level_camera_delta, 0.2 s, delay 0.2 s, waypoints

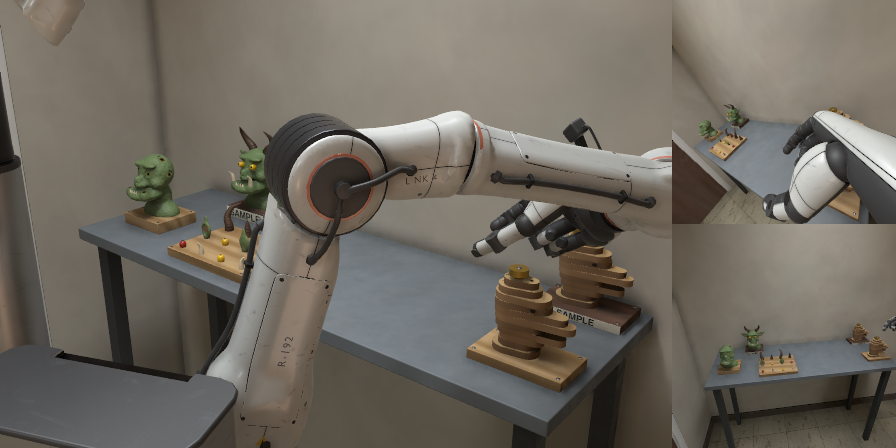R 228 395 1021, -74 58 34, 42 0 91, 52, tips 21 16 177, 21 117 178, 9 62 105, -14 57 93, -30 56 85. Base. Camera 1513, 0 35 94, 100 1 0

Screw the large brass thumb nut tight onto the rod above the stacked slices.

done
